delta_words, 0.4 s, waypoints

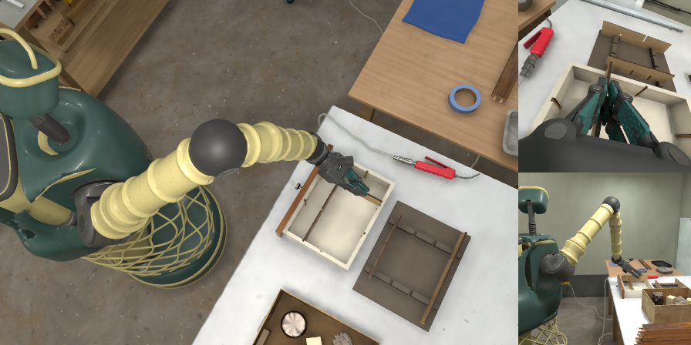R 173 1357 410, 68 60 -42, -53 0 -85, 5. Base. Camera 2260, -10 94 33, 99 11 0

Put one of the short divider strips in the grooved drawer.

R right 1 down 5 near 1 tipaway 0 close 5 B500500500
